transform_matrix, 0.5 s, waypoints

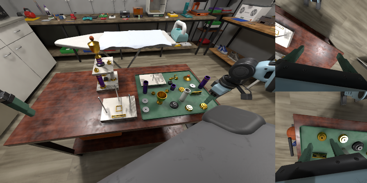R 303 -540 79, 0 0 -100, -1 100 0, 57. L 477 265 246, 0 0 -100, 0 100 0, 110. Base. Head -26 49. Camera 210 -34 501, 59 -28 -76, -44 -90 0
right matrix: -1.000 -0.008 0.004 0.303 -0.008 1.000 -0.001 -0.540 -0.004 -0.001 -1.000 0.079; gripper: 0.057
left matrix: -1.000 0.000 0.000 0.477 0.000 1.000 0.000 0.265 0.000 0.000 -1.000 0.246; gripper: 0.110
base: 0.000 0.000 0.000
head: -0.451 0.859

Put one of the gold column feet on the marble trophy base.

right matrix: -1.000 -0.017 0.004 0.303 -0.017 1.000 -0.001 -0.536 -0.004 -0.001 -1.000 0.017
